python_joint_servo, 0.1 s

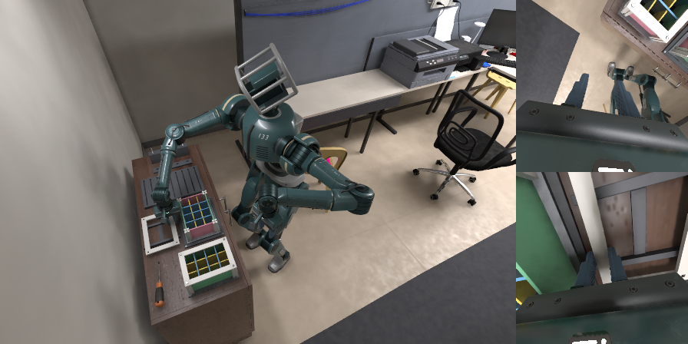R joints 84 18 -111 64 95 -67 -25, 556 -126 831, 0 0 -100, 94 -34 0, 21. L joints 138 75 -125 123 -74 94 -136, 349 330 1078, 0 0 -100, 0 -100 0, 44. Torso joints 419. Base. Camera 741 727 1975, -46 -52 -72, -75 67 -1
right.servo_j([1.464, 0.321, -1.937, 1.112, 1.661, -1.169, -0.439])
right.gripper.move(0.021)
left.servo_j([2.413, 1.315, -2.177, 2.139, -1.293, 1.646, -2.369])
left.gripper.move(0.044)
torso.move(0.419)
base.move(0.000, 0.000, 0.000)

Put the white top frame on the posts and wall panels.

right.servo_j([1.541, 0.355, -1.920, 1.185, 1.685, -1.226, -0.414])
right.gripper.move(0.000)
left.servo_j([2.417, 1.314, -2.175, 2.137, -1.288, 1.651, -2.369])
torso.move(0.417)
